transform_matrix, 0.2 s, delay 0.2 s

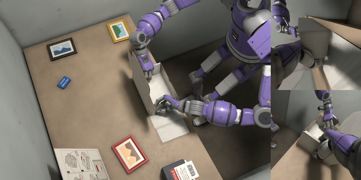R 472 -96 829, 0 5 -100, -2 100 5, 14, tips 15 33 122, 19 63 124, 4 63 123, -12 62 120. L 522 129 833, 80 -7 -59, 9 100 1, 0, tips 15 -37 124, 21 -49 125, 4 -50 125, -13 -49 121. Base. Camera 835 549 2092, -18 -41 -90, -91 41 0
right matrix: -1.000 -0.016 0.003 0.472 -0.015 0.999 0.052 -0.096 -0.003 0.052 -0.999 0.829; gripper: 0.014; thumb: 0.015 0.033 0.122; index: 0.019 0.063 0.124; middle: 0.004 0.063 0.123; ring: -0.012 0.062 0.120
left matrix: -0.591 0.088 0.802 0.522 0.059 0.996 -0.065 0.129 -0.804 0.009 -0.594 0.833; gripper: 0.000; thumb: 0.015 -0.037 0.124; index: 0.021 -0.049 0.125; middle: 0.004 -0.050 0.125; ring: -0.013 -0.049 0.121
base: 0.000 0.000 0.000

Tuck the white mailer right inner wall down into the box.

right matrix: -1.000 -0.013 -0.001 0.472 -0.013 0.999 0.038 -0.101 0.000 0.038 -0.999 0.824; gripper: 0.000; thumb: 0.019 0.063 0.110; index: 0.020 0.038 0.115; middle: 0.004 0.051 0.120; ring: -0.012 0.058 0.120
left matrix: -0.571 0.092 0.816 0.522 0.062 0.996 -0.069 0.128 -0.819 0.011 -0.574 0.829; thumb: 0.016 -0.067 0.110; index: 0.017 -0.023 0.110; middle: 0.005 -0.047 0.124; ring: -0.012 -0.045 0.119
